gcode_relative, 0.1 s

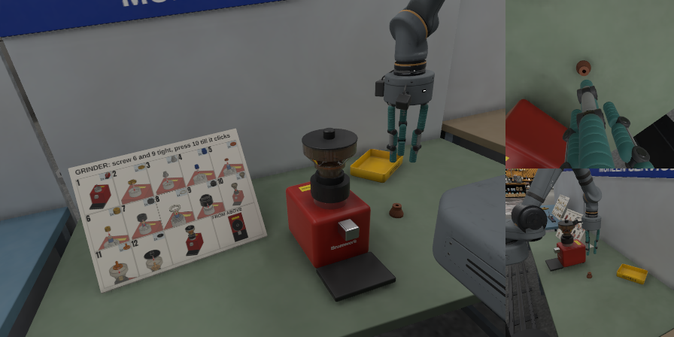R 480 -40 180, -1 -1 -100, -1 -100 1, 35. Base. Camera -139 465 542, 88 -18 -44, -25 -96 -12

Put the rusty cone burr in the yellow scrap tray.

G91 G1 X-0.5 Y-0.3 Z-22.3
